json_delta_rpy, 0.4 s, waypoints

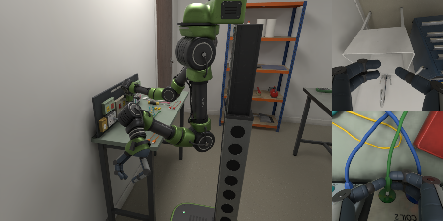R 644 -389 916, 7 -1 -100, -13 99 -2, 6, tips 0 -11 127, 12 11 130, -12 11 130. L 252 518 1051, 13 59 -80, -98 21 -1, 26, tips 0 22 129, 12 -21 130, -12 -21 130. Base. Camera -20 1051 1544, 23 -90 -37, -97 -25 0

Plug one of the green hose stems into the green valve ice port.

{"right": {"position": {"x": 10.8, "y": 0.6, "z": 0.5}, "grip": 0.00, "thumb": {"thumb_x": 0.0, "thumb_y": 10.2, "thumb_z": -6.2}, "index": {"index_x": 0.0, "index_y": -7.9, "index_z": -4.5}, "middle": {"middle_x": 0.0, "middle_y": -10.1, "middle_z": -5.6}}, "left": {"thumb": {"thumb_x": 0.0, "thumb_y": 0.4, "thumb_z": 0.1}, "index": {"index_x": 0.0, "index_y": 0.1, "index_z": 0.1}, "middle": {"middle_x": 0.0, "middle_y": -0.5, "middle_z": -0.1}}, "base": {"forward": 0.0, "left": 0.1, "turn_left": 0.0}}
